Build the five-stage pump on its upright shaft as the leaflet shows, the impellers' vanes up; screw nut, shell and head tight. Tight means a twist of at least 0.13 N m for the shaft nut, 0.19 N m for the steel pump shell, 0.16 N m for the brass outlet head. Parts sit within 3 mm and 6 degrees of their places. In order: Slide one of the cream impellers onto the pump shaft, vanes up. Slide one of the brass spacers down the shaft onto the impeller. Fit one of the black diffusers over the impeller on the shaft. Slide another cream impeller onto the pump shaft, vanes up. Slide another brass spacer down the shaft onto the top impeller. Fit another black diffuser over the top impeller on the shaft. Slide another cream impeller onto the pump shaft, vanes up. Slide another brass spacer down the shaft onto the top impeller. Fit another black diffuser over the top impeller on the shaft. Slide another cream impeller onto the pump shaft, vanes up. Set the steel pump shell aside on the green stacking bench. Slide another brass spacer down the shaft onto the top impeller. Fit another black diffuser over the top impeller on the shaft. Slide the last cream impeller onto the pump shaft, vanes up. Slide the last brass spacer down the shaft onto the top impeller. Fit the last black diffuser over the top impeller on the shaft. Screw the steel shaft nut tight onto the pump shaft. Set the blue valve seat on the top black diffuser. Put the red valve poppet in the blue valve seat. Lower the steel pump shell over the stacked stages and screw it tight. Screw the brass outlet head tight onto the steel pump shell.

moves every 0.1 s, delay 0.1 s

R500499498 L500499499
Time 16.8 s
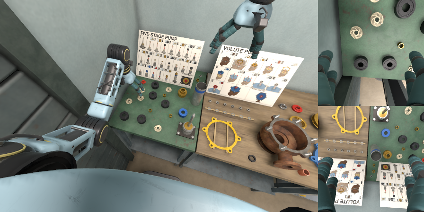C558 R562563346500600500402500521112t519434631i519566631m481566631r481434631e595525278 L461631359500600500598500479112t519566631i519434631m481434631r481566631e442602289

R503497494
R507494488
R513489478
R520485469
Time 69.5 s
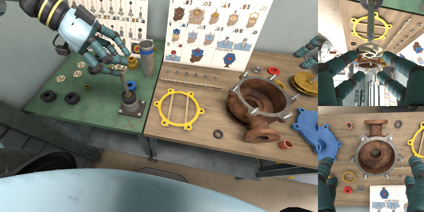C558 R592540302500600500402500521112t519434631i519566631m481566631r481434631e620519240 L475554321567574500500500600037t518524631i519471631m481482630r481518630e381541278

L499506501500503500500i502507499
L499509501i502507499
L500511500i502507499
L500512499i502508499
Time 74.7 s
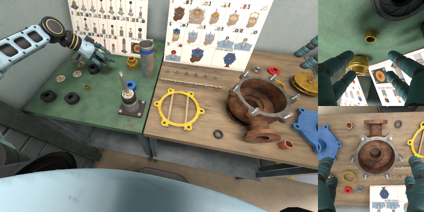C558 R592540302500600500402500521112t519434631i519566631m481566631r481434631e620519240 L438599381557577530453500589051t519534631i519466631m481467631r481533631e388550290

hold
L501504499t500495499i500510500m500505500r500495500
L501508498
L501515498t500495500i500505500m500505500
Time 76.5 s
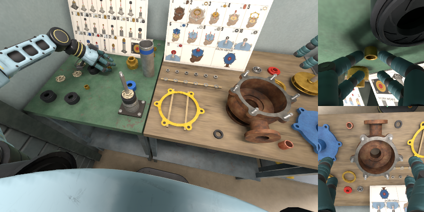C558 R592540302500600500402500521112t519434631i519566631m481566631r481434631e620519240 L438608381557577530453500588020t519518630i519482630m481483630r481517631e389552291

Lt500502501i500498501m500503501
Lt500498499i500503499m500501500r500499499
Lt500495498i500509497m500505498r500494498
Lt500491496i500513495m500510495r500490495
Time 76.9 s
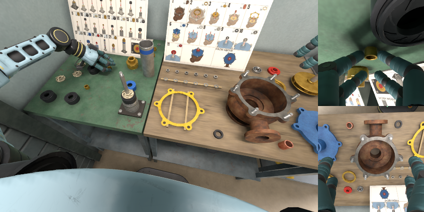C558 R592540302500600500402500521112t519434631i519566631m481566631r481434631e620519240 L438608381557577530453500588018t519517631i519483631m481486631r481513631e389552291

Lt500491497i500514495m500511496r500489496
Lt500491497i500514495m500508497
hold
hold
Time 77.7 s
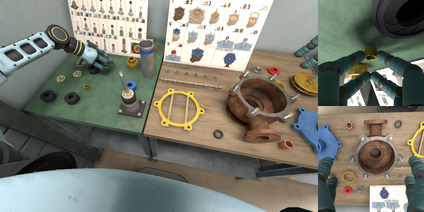C558 R592540302500600500402500521112t519434631i519566631m481566631r481434631e620519240 L438605380557577530453500588015t519515631i519484631m481493628r481506628e389552290

L513451478500506500500e492485490
L518448470500508500500
L522449463500510500500
L525452458500511500500
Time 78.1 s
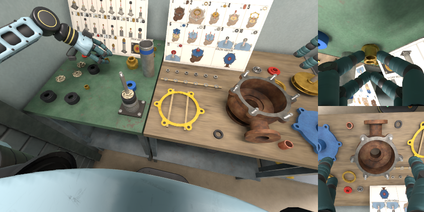C558 R592540302500600500402500521112t519434631i519566631m481566631r481434631e620519240 L443588373558577527459500591015t519515631i519484631m481493628r481506628e386548287

L528455455499512500500
L529458453499512500500
L530461451499513500500
L530463450499513499500
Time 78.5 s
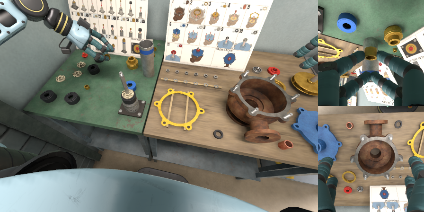C558 R592540302500600500402500521112t519434631i519566631m481566631r481434631e620519240 L452574358561577520470499595015t519515631i519484631m481493628r481506628e383545282

L531465449499514499500
L531467448499514499500
L532469447500514500500
L532471447500514500500
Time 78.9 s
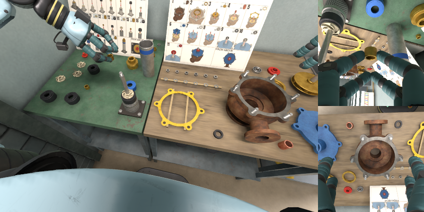C558 R592540302500600500402500521112t519434631i519566631m481566631r481434631e620519240 L462562342563577510484499599015t519515631i519484631m481493628r481506628e382543279

L530476450499513500500
L527480455499512499500
L521487464499510499500
L515493473499508499500
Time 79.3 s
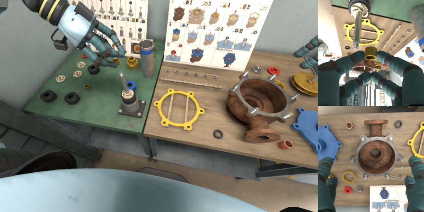C558 R592540302500600500402500521112t519434631i519566631m481566631r481434631e620519240 L472554326564577502498499600015t519515631i519484631m481493628r481506628e382542280

L509497484
hold
hold
hold
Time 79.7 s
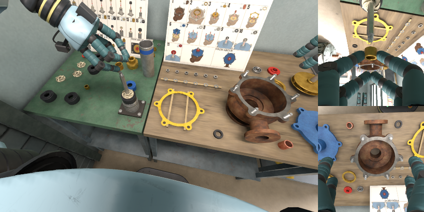C558 R592540302500600500402500521112t519434631i519566631m481566631r481434631e620519240 L475553321564577498503500600015t519515631i519484631m481493628r481506628e382541281

hold
L499502498
L499504498
L499508498
L499510498
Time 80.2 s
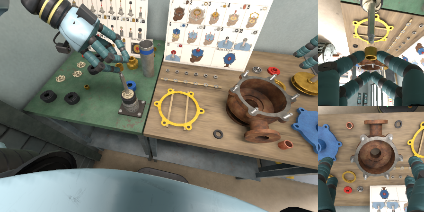C558 R592540302500600500402500521112t519434631i519566631m481566631r481434631e620519240 L475554320564576498504500600015t519515631i519484631m481493628r481506628e382541280

L499512499
L499513499
L500515499
L500518499
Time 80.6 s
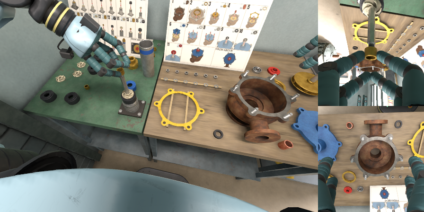C558 R592540302500600500402500521112t519434631i519566631m481566631r481434631e620519240 L475558320565576497504500600015t519515631i519484631m481493628r481506628e382542279

L500526499
L500534499
L500538498
L500536498
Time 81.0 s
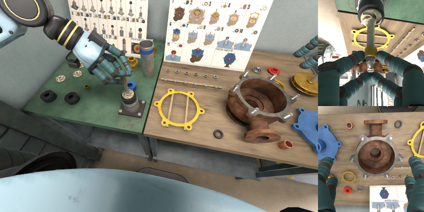C558 R592540302500600500402500521112t519434631i519566631m481566631r481434631e620519240 L475566321564576497504500600015t519515631i519484631m481493628r481506628e381544277

L500532498
L500527498
L500520498
L501513499
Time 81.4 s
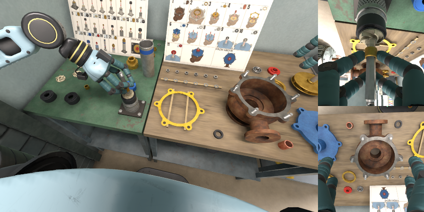C558 R592540302500600500402500521112t519434631i519566631m481566631r481434631e620519240 L474577320565576497504500600015t519515631i519484631m481493628r481506628e380546275

L501508499
L501505499
hold
hold
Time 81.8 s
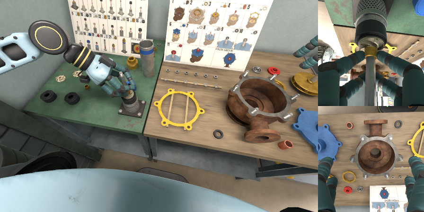C558 R592540302500600500402500521112t519434631i519566631m481566631r481434631e620519240 L475581320564576498504500600015t519515631i519484631m481493628r481506628e379546274

hold
Lt500496499i500507498m500502499r500498499
Lt500499500i500499500m500501500r500501500
L500499498t500502500i500498500m500498500r500502500
L500496499t500504500i500496500m500496500r500504500
L501489499t500511500i500490500m500486501r500514501
L500479499t500524499i500478499m500473502r500527502
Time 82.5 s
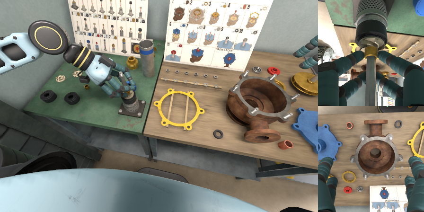C558 R592540302500600500402500521112t519434631i519566631m481566631r481434631e620519240 L474581320564577497504500600021t519518631i519481631m481491628r481509628e379546274

L499465499t500522500i500479500m500471503r500529503
L497455499500499500500t500514500
L491452500500496500500m500487500r500513500
L483456502500494500500m500494500
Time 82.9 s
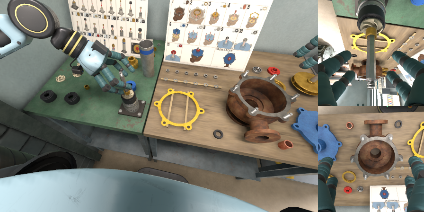C558 R592540302500600500402500521112t519434631i519566631m481566631r481434631e620519240 L474569320564577498503500600063t519541631i519461631m481463631r481537631e380545275

L472467504500490500500
L462480506500486500500
L452496507500482500500r500501500
L444510508500479500500
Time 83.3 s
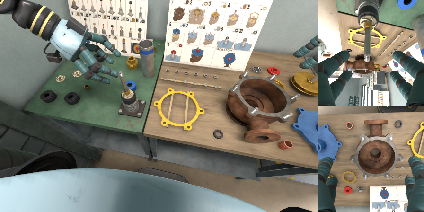C558 R592540302500600500402500521112t519434631i519566631m481566631r481434631e620519240 L464559322564577506490500600065t519541631i519459631m481459631r481541631e378544271

L440521509500478500500e490505443
L440529509500478500500e495505445
L442534509500478501500e498506449
L443538509500479501500e502501455
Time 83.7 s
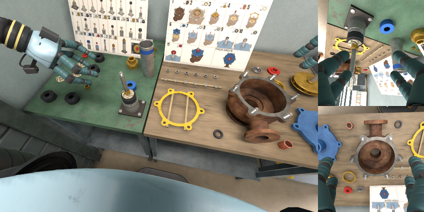C558 R592540302500600500402500521112t519434631i519566631m481566631r481434631e620519240 L445566326561576522466500594065t519541631i519459631m481459631r481541631e375545253

L445540508500479501500e504499461
L446542507500480501500e505498467
L448543507500480501500e505499473
L449544507500481501500e504500478
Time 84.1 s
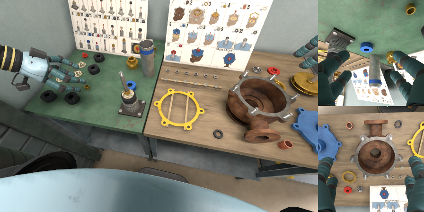C558 R592540303500600500402500521112t519434631i519566631m481566631r481434631e620519240 L426580330554576536445501583065t519541631i519459631m481459631r481541631e376545238

L454542506500483501500
L460538505500485502500
L471532503500488502500
L480524502500492501500
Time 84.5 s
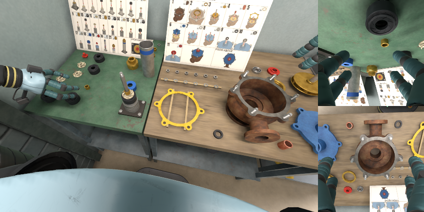C558 R592540303500600500402500521112t519434631i519566631m481566631r481434631e620519240 L411594333546576545430501571065t519541631i519459631m481459631r481541631e377546232

L489514501500495501500
hold
hold
hold
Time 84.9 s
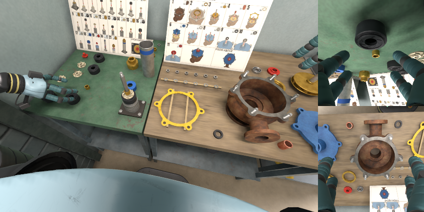C558 R592540303500600500402500521112t519434631i519566631m481566631r481434631e620519240 L407599333543577548426500567065t519541631i519459631m481459631r481541631e377545232

hold
L501504499
L501509499
L501515499
L500518500
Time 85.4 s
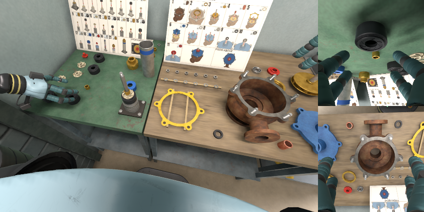C558 R592540303500600500402500521112t519434631i519566631m481566631r481434631e620519240 L407600333543577548426500567065t519541631i519459631m481459631r481541631e377545232

L500517499
L500513499
L500508499
hold
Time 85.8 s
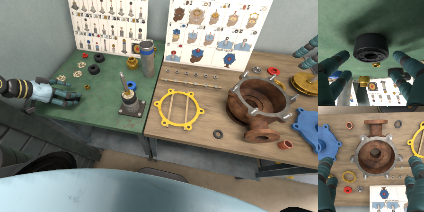C558 R592540303500600500402500521112t519434631i519566631m481566631r481434631e620519240 L407606333543577547426500567065t519541631i519459631m481459631r481541631e377546233

L500501499
hold
hold
Lt500488500i500512500m500512500r500488500
hold
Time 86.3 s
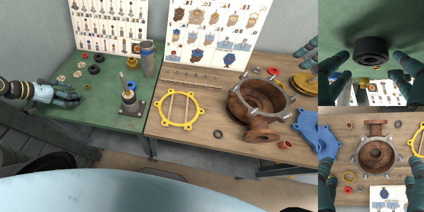C558 R592540303500600500402500521112t519434631i519566631m481566631r481434631e620519240 L407607333543577548426500567065t519541631i519459631m481459631r481541631e377546233

Lt500488500i500512500m500512500r500488500
Lt500498500i500504500m500512500r500488500
Lt500498499m500502499r500499500
Lt500494499i500509499m500505499r500496499
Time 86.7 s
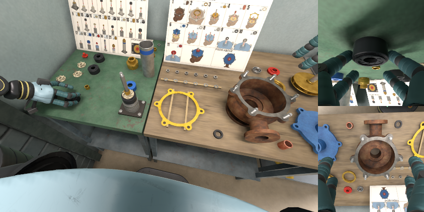C558 R592540303500600500402500521112t519434631i519566631m481566631r481434631e620519240 L407607333543577548426500567050t519532632i519466632m481472632r481529631e377546233

Lt500492498i500512498m500506498r500495498
Lm500506498
Lt500491498i500514497m500506498r500494498
hold
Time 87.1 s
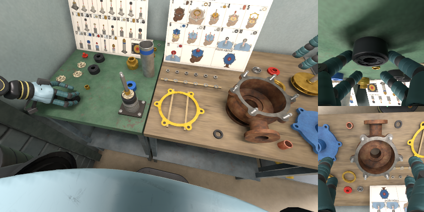C558 R592540303500600500402500521112t519434631i519566631m481566631r481434631e620519240 L407607333543577548426500567049t519531631i519466632m481479630r481523629e377546233

Lr500498500
Lt500492499m500501500
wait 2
L501490499
L502480499500501500500
L507468498500503500500
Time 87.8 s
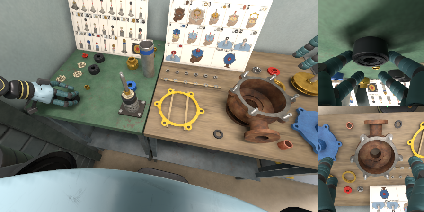C558 R592540303500600500402500521112t519434631i519566631m481566631r481434631e620519240 L407606333543577548426500567048t519531631i519467631m481481629r481520629e377546233

L514458497501505500500
L524451495501509500500
L533449493500512499500
L541450492500515499500
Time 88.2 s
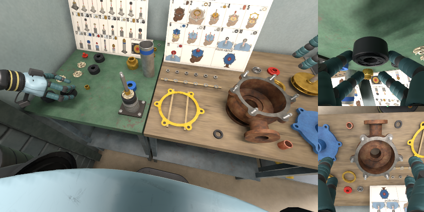C558 R592540303500600500402500521112t519434631i519566631m481566631r481434631e620519240 L411594333545577546429499570048t519531631i519467631m481481629r481520629e377545232

L546453491500518499500
L550455491500519500500
L553458490500520500500
L555461490500521499500
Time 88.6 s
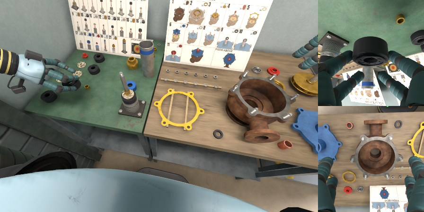C558 R592540303500600500402500521112t519434631i519566631m481566631r481434631e620519240 L425578330552577537443499582048t519531631i519467631m481481629r481520629e376545237

L557463489500522499500
L558465489500522499500
L559466489500522499500
L559469489500522499500
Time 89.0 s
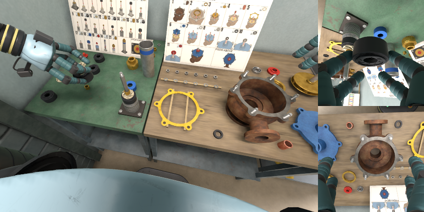C558 R592540303500600500402500521112t519434631i519566631m481566631r481434631e620519240 L444565326559577523464500593048t519531631i519467631m481481629r481520629e375544250

L559471489500522499500
L555475489500521499500
L549479490500519499500
L539487491500515499500
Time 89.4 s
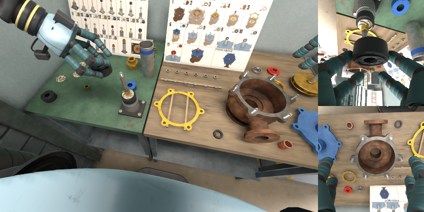C558 R592540302500600500402500521112t519434631i519566631m481566631r481434631e620519240 L463556323563577507488500599048t519531631i519467631m481481629r481520629e378543270

L528493493500511499500
L516497495
hold
hold
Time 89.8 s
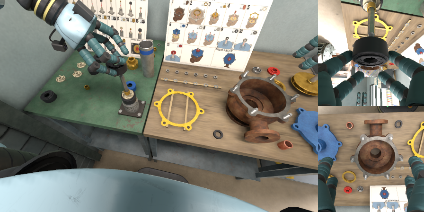C558 R592540302500600500402500521112t519434631i519566631m481566631r481434631e620519240 L474552320564577498503500600048t519531631i519467631m481481629r481520629e383542281

hold
hold
L500502500
L500505501
L499508501
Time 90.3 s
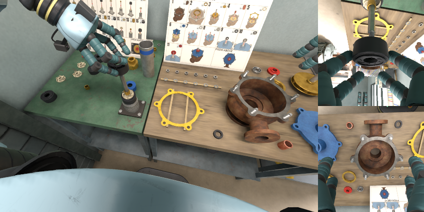C558 R592540302500600500402500521112t519434631i519566631m481566631r481434631e620519240 L475553320564577498504500600048t519531631i519467631m481481629r481520629e383542282

L499511500
L499512499
L500513499
L500514499
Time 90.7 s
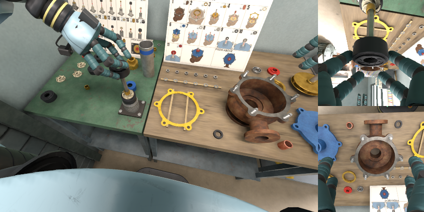C558 R592540302500600500402500521112t519434631i519566631m481566631r481434631e620519240 L475556321564577498504500600048t519531631i519467631m481481629r481520629e382543281

L500518499
L500527499
L500536499
L499540499
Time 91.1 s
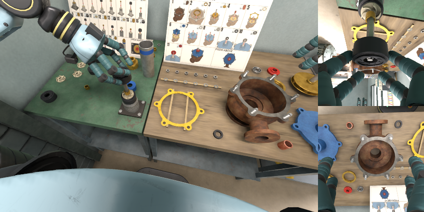C558 R592540302500600500402500521112t519434631i519566631m481566631r481434631e620519240 L475564321564577498504500600048t519531631i519467631m481481629r481520629e381544279

L499539498
L499535499
L500531499
L500526499
